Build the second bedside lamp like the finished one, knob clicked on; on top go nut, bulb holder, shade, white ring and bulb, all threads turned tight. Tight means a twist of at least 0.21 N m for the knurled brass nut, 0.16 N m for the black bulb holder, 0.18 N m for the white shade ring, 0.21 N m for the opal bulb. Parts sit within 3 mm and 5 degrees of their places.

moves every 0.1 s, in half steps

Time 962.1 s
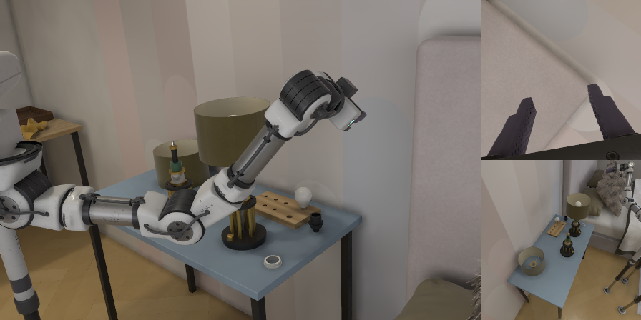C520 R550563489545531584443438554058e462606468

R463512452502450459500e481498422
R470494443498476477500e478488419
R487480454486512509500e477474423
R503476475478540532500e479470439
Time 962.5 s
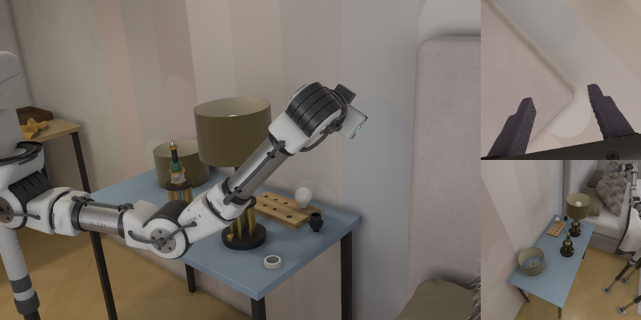C520 R546562480540532586434445552058e458604452

R511482489478554538500e480476452
R514494492483558534500e482480458
R514502492487558528500e481478456
R512510493490556523500e479478455
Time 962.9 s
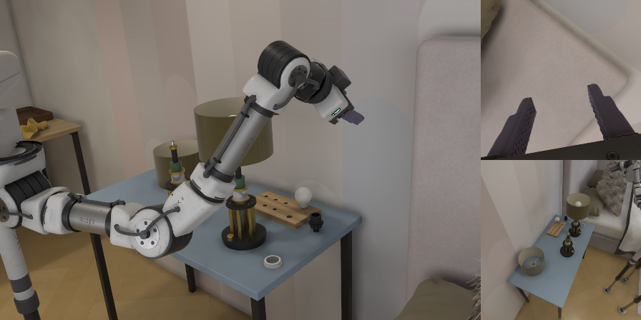C520 R549561478560553560474442577058e455599442

R511518496493554520500e478480459
R509526496495550515500e480484463
R509532496498548511500e480486463
R509542495499544509500e475488462
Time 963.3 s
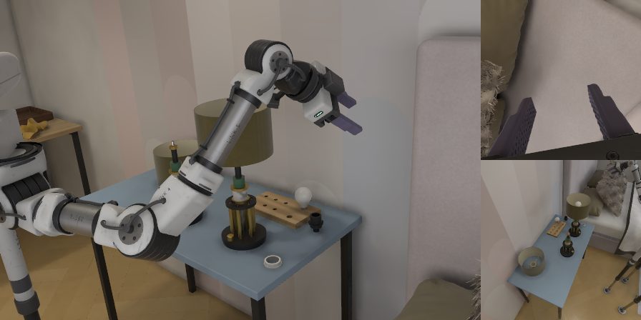C520 R551567477571561534508444583058e450595434

R506542493500542506500e476482464
R503550492500538506500e475488467
R502554493501534504500e479492472
R501556491503530503500e479492474
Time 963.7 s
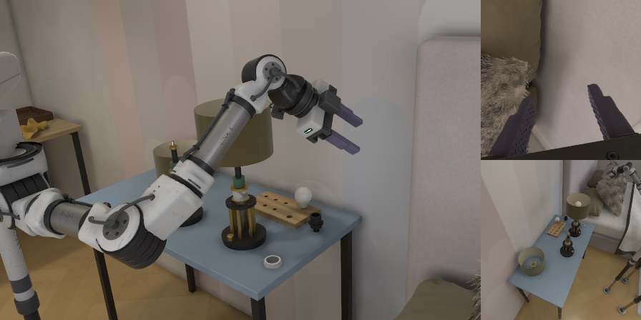C520 R552577475576563514531445578058e446593428

R498554490503528501500e477490472
R498556488503524501500e477490474
R496554489503522501500e481490479
R496550489505520502500e482494481
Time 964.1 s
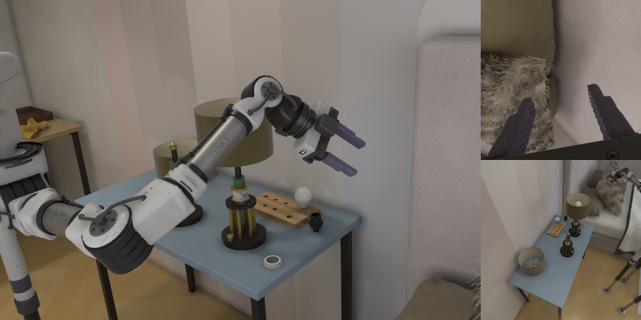C520 R551588472577564502544444570058e441591423

R494548489504516500500e485494484
R494544489503514501500e486496486
R494538489503512501500e489498489
R495532491503510501500e493496492
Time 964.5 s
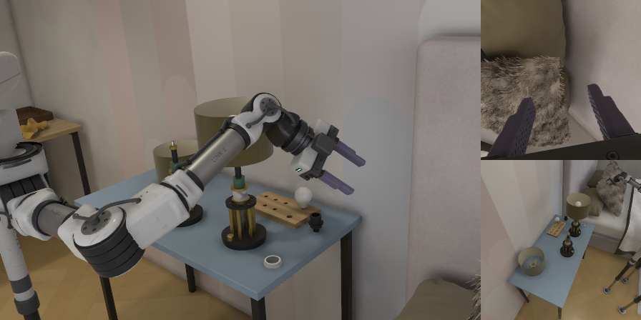C520 R550596470577564496551442564058e439590420

R495526493503508501500e490494491
R496520495e493496494
R499512496500502500500
hold
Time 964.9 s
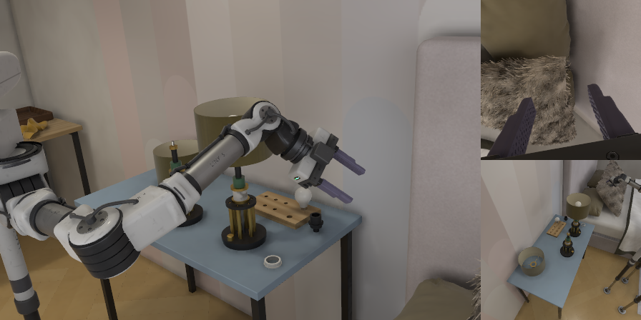C520 R549600469577564494553442562058e437589418

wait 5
R501498502
hold
hold
hold
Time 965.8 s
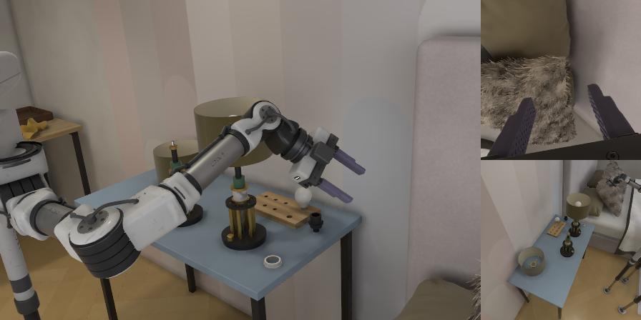C520 R549600470577564494553442562058e437589419

R493516511500486504500
R485534523498472507500
R481544529498464507500
R481544529497462508500e486526486
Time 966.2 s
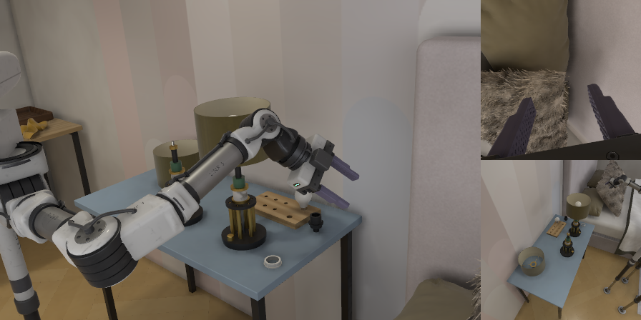C520 R547605473574567505545444570058e436594417

R481542529497462508500e487518488
R481544529495462508500
R478546527495462510500
R479546529495462510500
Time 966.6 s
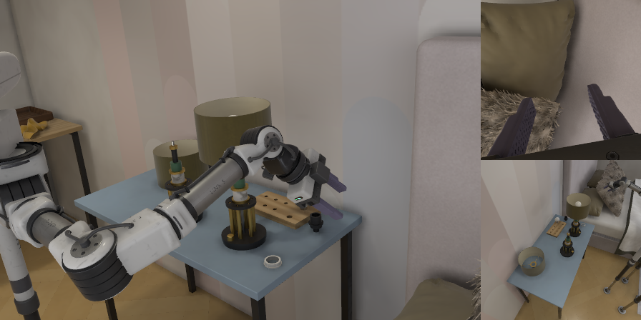C520 R543614479566572522528449582058e434598415

R478544527495462508500
R478544527494462507500
R478544527494462507500
R478544527494462507500e507516508
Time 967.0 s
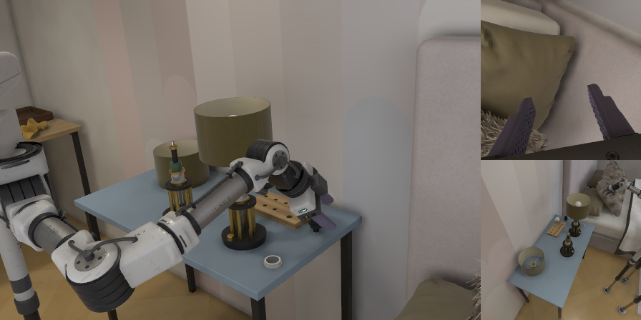C520 R538623485554576536508453588058e434604416

R478544527492462507500e505512507
R478544526492462507500
R478546526491462505500
R478546526491462505500
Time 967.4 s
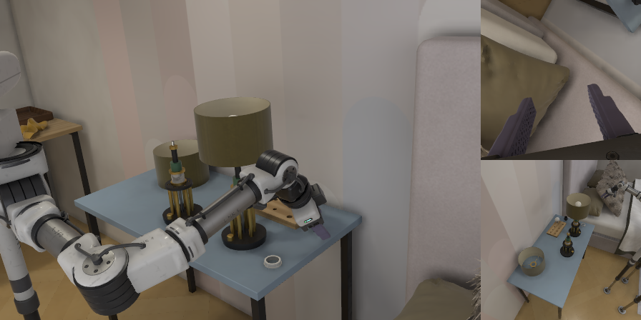C520 R534632490540580544486458589058e436607418

R478546526491462505500
R477544524491462505500
R477544524491462504500e518508519
R477544524490462502500e515504516
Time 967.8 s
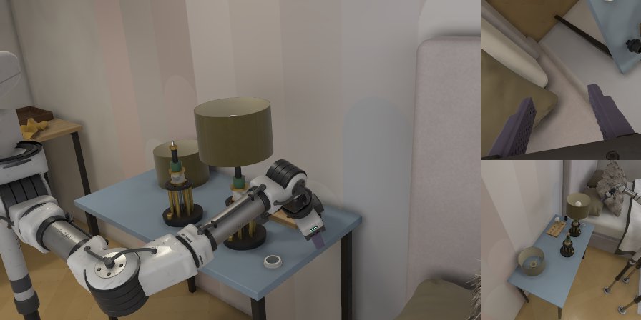C520 R529641495524584548463462585058e439610421

R478542521490466502500
R482538520490470502500
R489524511494482502500
R496508506498492501500
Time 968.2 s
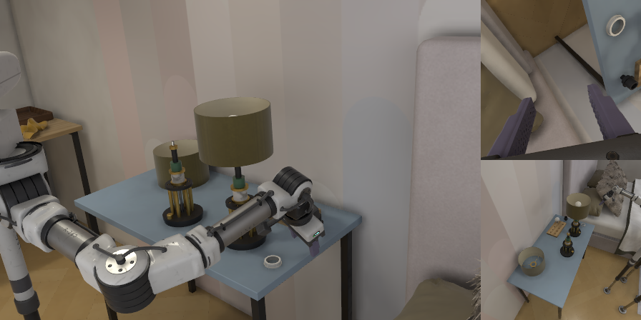C520 R525648499514587547447466578058e441611425

R500500500
hold
hold
B503502504
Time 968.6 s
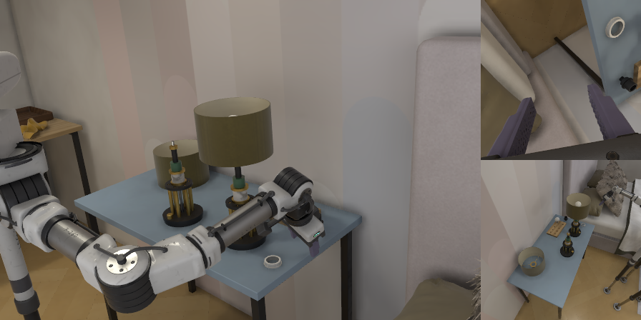C520 R525648499513587547446466577058e441611425

B512507514
B525515529
B537523543
B546529555
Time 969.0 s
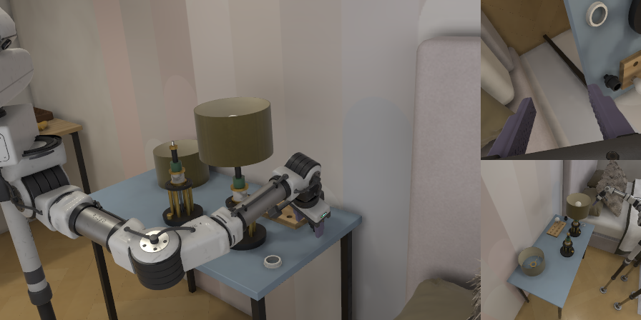C520 R532648525509587548439466572058e452611440

B552533562
B554535565
B552534562
B546530555
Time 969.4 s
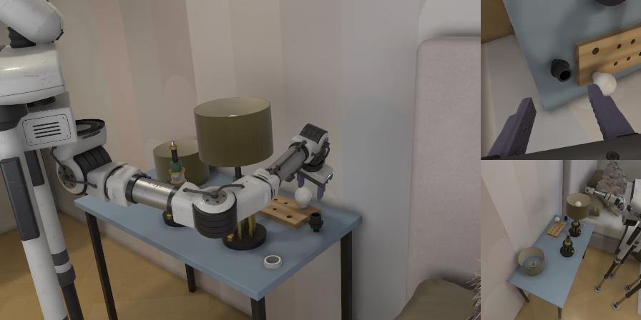C520 R540649580500587549428466560058e476611481

B537523545
B526516531
B513507515
hold
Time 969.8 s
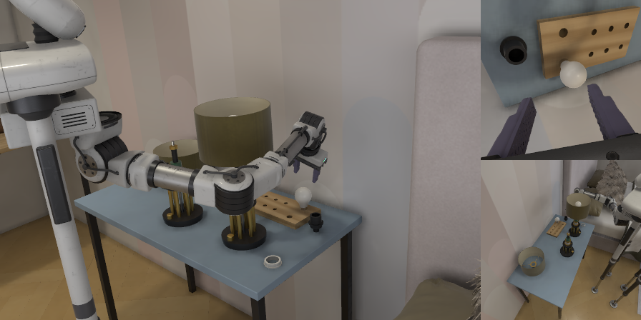C520 R540649604497587548423467555058e486611505

hold
hold
hold
hold
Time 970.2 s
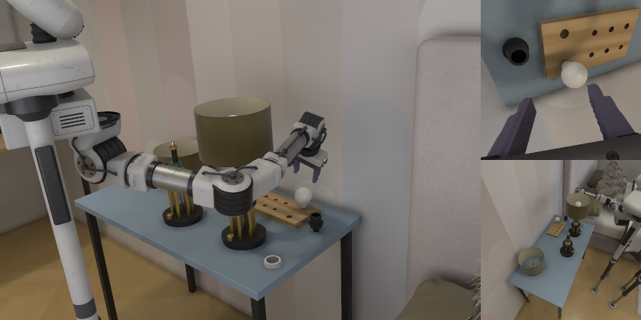C520 R540649602497587549423466555058e486611504

hold
hold
R500500500
hold
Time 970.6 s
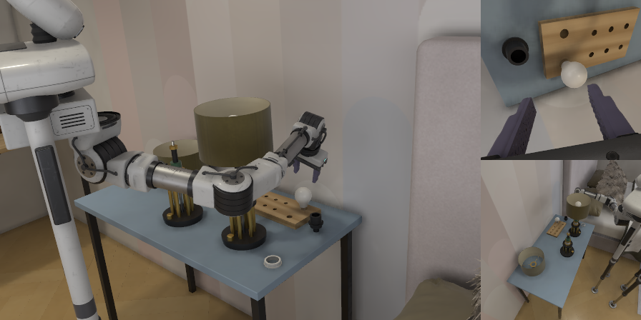C520 R540648602497587549423466555058e486611504

hold
R503518501491490499500
R507538502481480496500
R510552503477474496500
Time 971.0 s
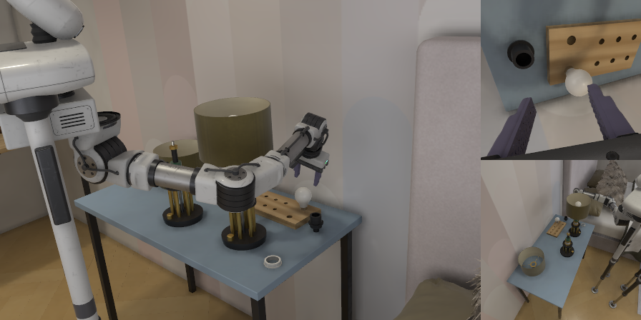C520 R541653603494591542418472550058e487610508

R511554502476472494500
R511554502476472494500
R511552502476472492500e515486550
R513554501475474490500
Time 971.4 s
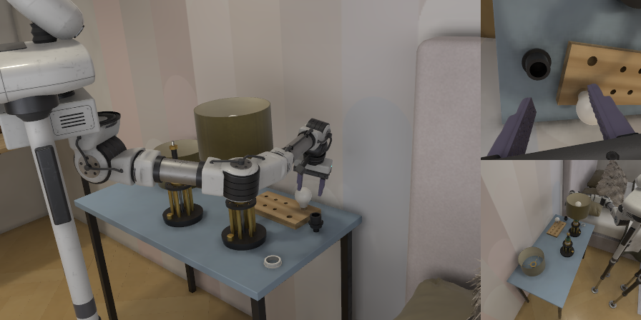C520 R543664603491597524409483537058e490609518

R513554501474474488500
R513554501474474488500
R516552503476476488500
R516550503479478489500
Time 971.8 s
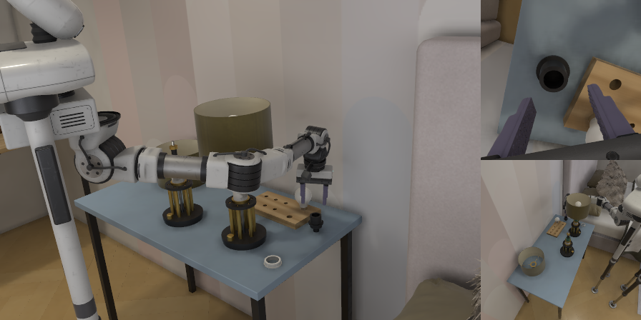C520 R546675603496600506403495522058e492608528

R511544502483482489500
R507526502489488493500
hold
hold
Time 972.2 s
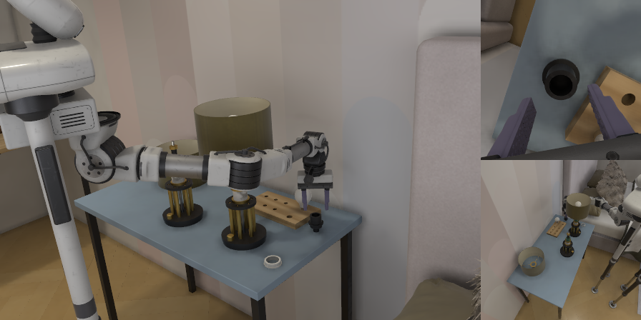C520 R548679603500600500401500515058e492609533

hold
hold
R496520491e498504490
R494538485e497512486
R495546487
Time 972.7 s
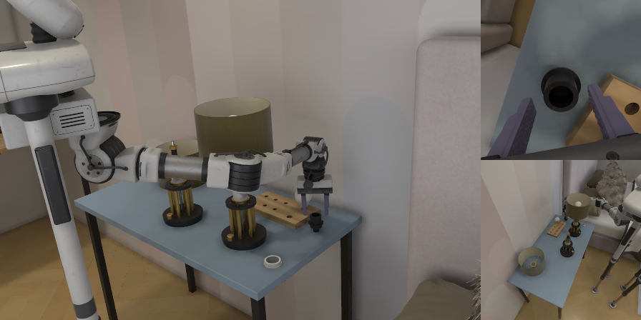C520 R547684601500600500401500515058e492610531

R499538496
R500524500
hold
hold
R500498500500500500460
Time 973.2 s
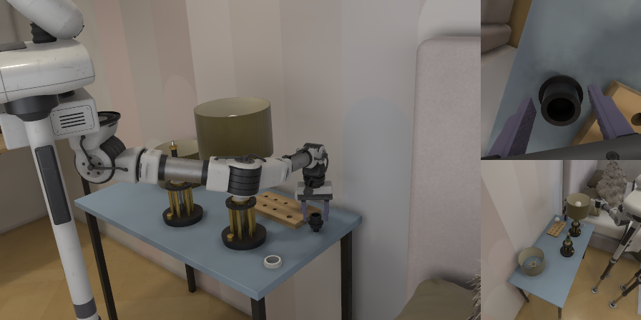C520 R547688601500600500401500515058e491613532

R500500500500500500460
R500500500500500500460
R500500500500500500460
R500500500500500500461
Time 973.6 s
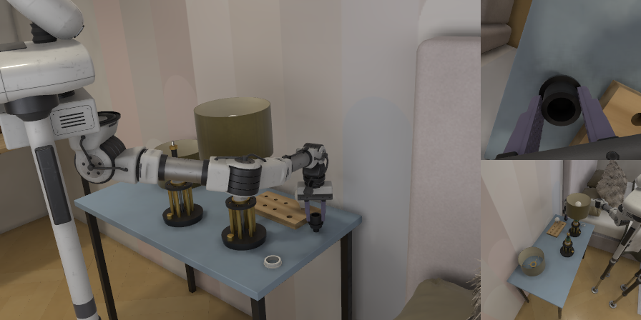C520 R547688601500600500401500515037e491613531

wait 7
R495486493500496500500
R490474485499492498500
R477464462499482498500
R463462441499472498500e492478417
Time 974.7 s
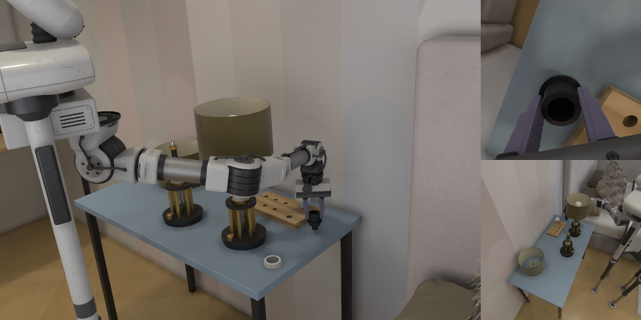C520 R544684598501600499400501509037e491611526

R455460425500464500500e483474399
R450458418498460501500e480470403
R449456417498460501500
R451456416498460501500
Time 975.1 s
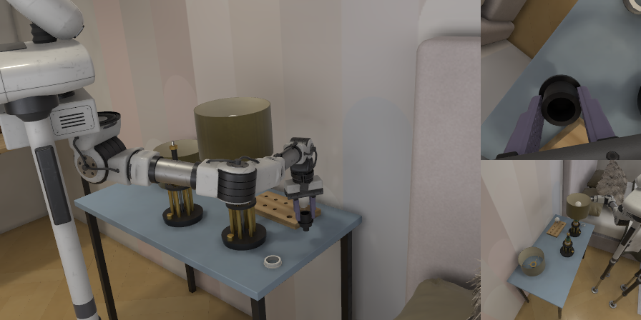C520 R535676582502600499402502483037e487606506

R456452416498460501500
R457450416498458501500
R461446419500458500500e458462422
R463444418501460502500
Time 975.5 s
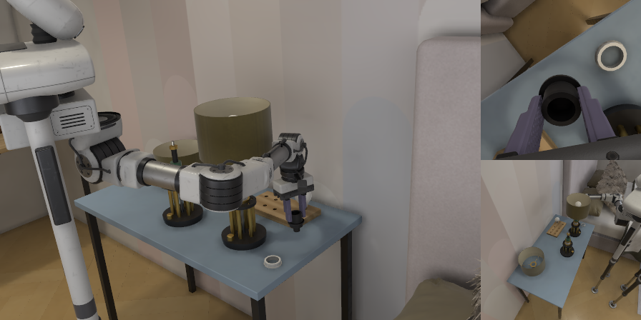C520 R526666566502600500410502456037e479600488

R464440422499460503500
R465438424498460501500
R466434427498460501500
R463430431498460501500e444462442
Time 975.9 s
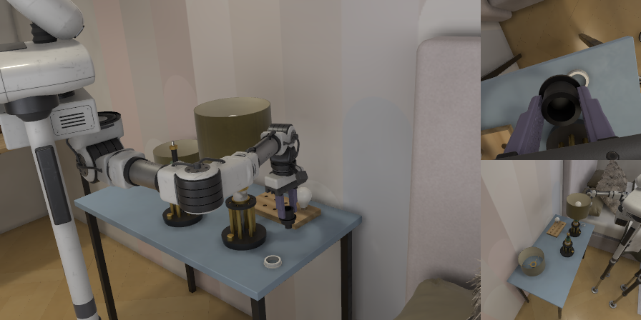C520 R519653550501600500426501433037e469594475

R460428434498460501500e444462448
R458428439498460501500e444466453
R454426445500460500500e444468459
R449426451500460500500e443472462
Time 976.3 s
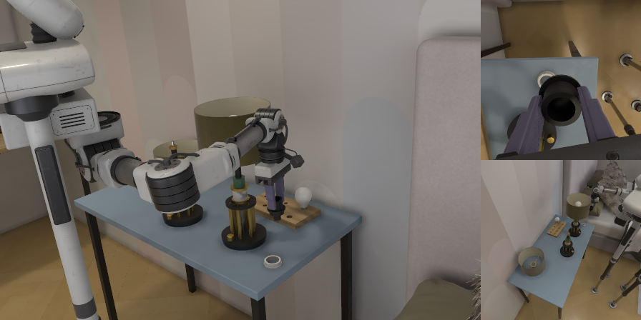C520 R511638538501600500448501415037e457587465

R444424455498460501500e441472462
R441426458498460501500e443474468
R438424461498460501500e438458472
R437426464499460503500e433444476
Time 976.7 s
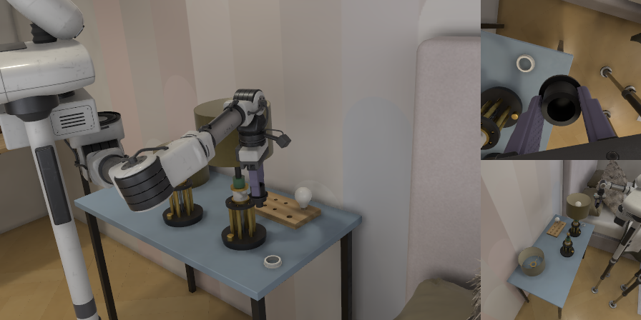C520 R499623529502600500474501403037e445580458

R434426467499460503500e426436481
R436428471499462503500e426440485
R445440478499468503500e443460490
R460456485501478502500e466484494
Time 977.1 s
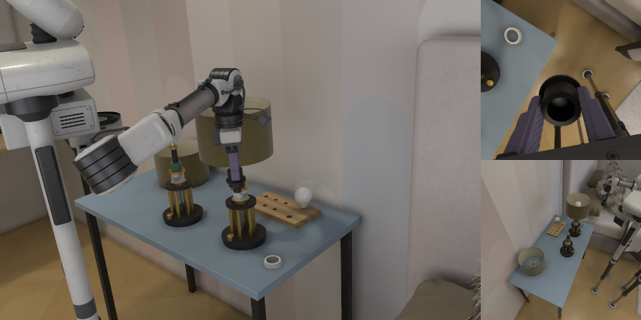C520 R487608523501600500500500400037e431569454

R480476493501488502500e483498494
R492492497
hold
hold
B499501501
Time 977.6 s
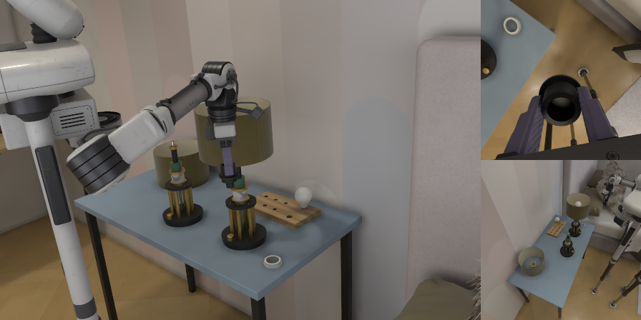C520 R484606522500600500505500400037e429569454

B498505503
B496510507
B494516511
B492521515
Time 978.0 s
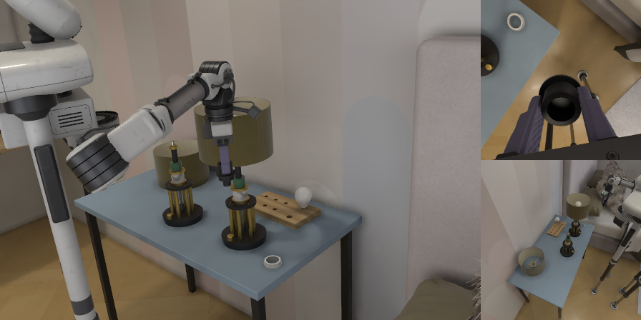C520 R481606527500600500507500400037e427569458

B489526518
B487531521
B486535524
B485538526
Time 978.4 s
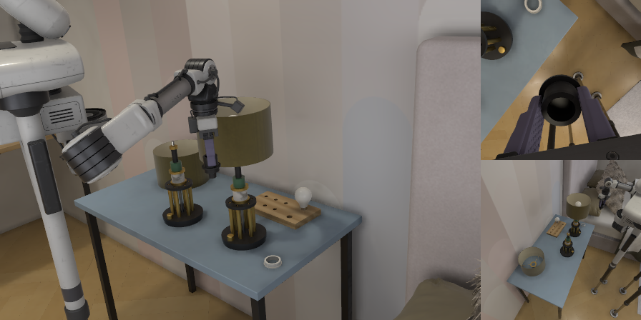C520 R470606543500600500512500401037e420569471

B483541528
B482543530
B481544531
B481545532
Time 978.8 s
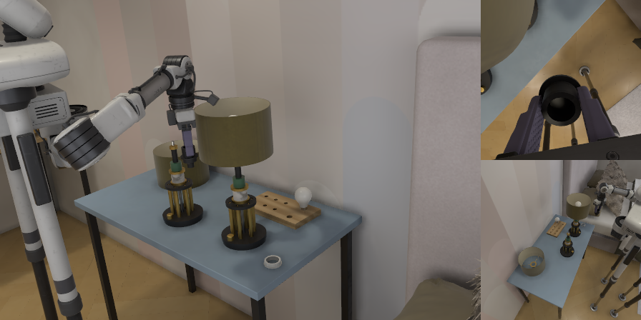C520 R453606565500600500521500402037e410569489

B481545532
B482545531
B482543530
B483542529
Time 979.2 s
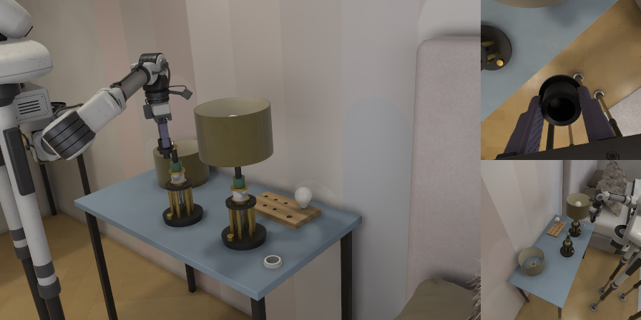C520 R433606587500600500529500404037e397569508

B484539527
B485536525
B487531522
B489527519
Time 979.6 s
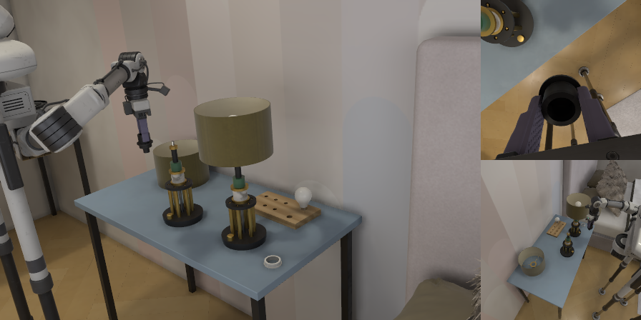C520 R416606604500600500536500407037e385569522

B491522515
B493517512
B495512508
B498506505
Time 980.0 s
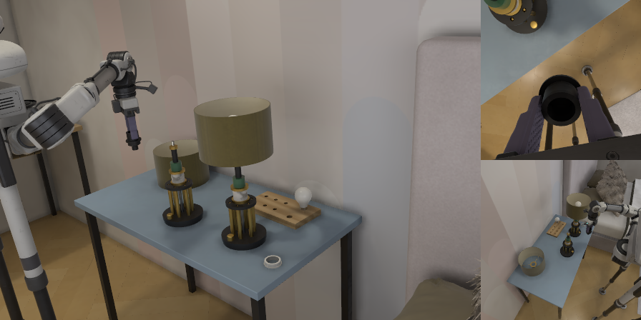C520 R406605612500600500539500408037e378569529

hold
hold
hold
hold
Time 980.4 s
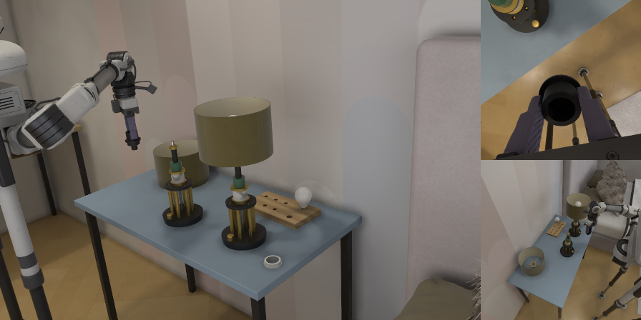C520 R406606612500600500540500408037e378569529

R501500504500498500500
R513502518500492500500
R527502539500484500500
R541504557500474500500e556498552
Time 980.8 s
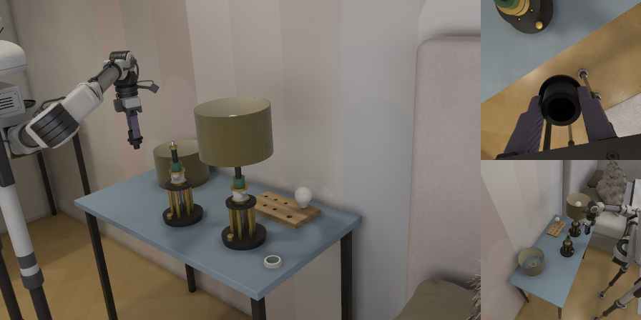C520 R409606616500600500545500410037e382569532

R548506572500468500500e562498562
R552504576499466498500e565502570
R553504578501466497500e562506573
R554504576502466499500e555506571
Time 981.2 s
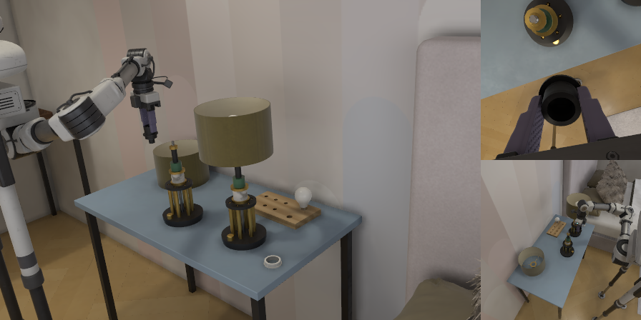C520 R419607631500600500564500423037e395569546

R551506573502468499500e546502570
R542504559502474499500
R529502543499482498500
R514500520499490498500
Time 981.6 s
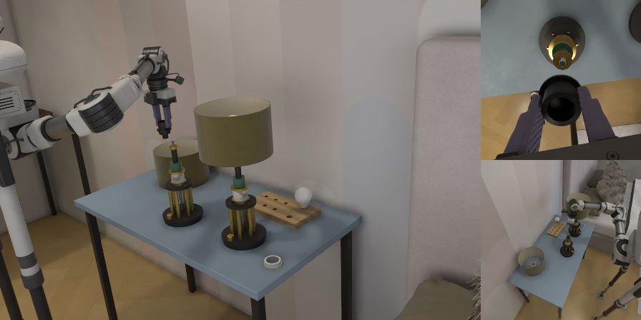C520 R427608643500600500577500436037e403570558

R505500507
hold
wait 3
R501500497
hold
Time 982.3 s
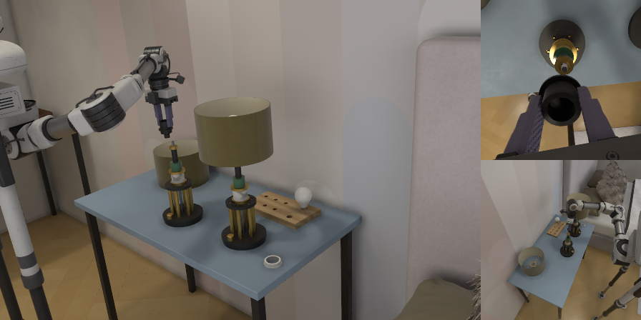C520 R428608644500600500578499437037e403570559

hold
hold
R513506506
R523512510
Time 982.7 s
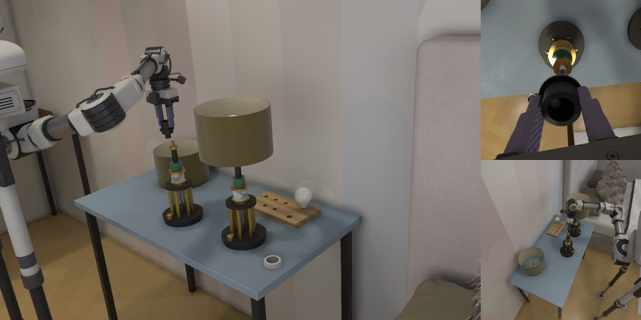C520 R429609644500600500578500437037e403571560

R521518511
R511520507
R503520503e502506499
R500518500e499502498
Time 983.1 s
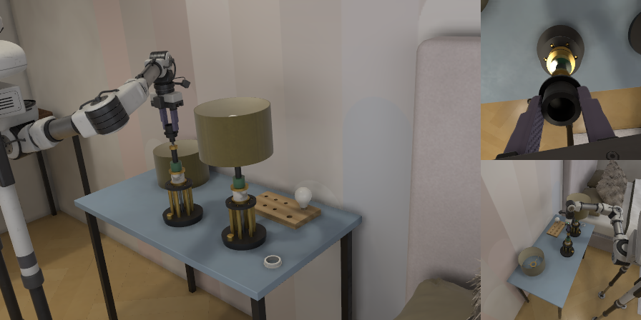C520 R432613645500600500578499437037e405573561

R500512500
hold
hold
R499502498500544500504
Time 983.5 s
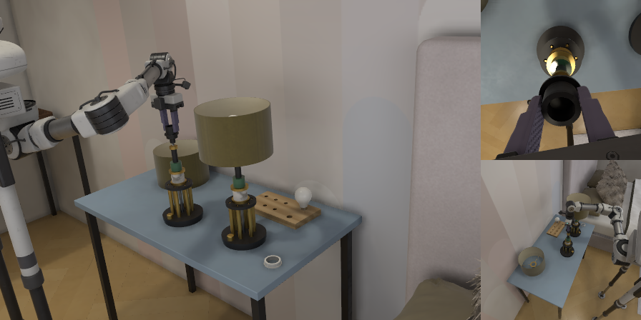C520 R432614645501600500577499436037e405573561

R499502498500588500500e493478498
R499502498501614502500
R500502500503616501500e489466498
R498502501502616499500
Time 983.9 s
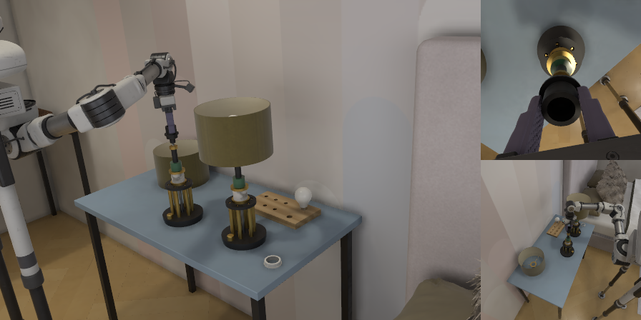C520 R432614645500600499511499401037e403568561

R498502501502616499500e485462499
R498502501502614499500
R498502501503614501500e497496499
R498502501503614501500
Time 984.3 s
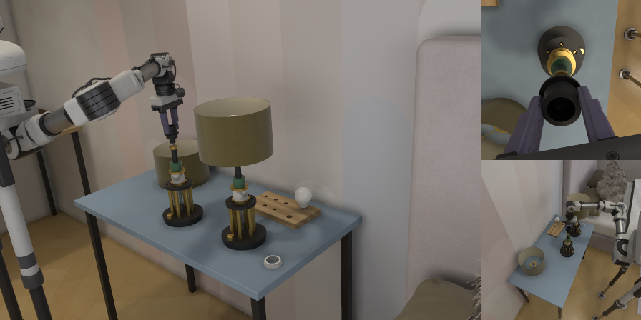C520 R432614645501600499437499423037e401563561

R499502503502614499500e502504499
R499502503502616499500
R499502503502616499500e499500498
R499502503504614499500e503512497
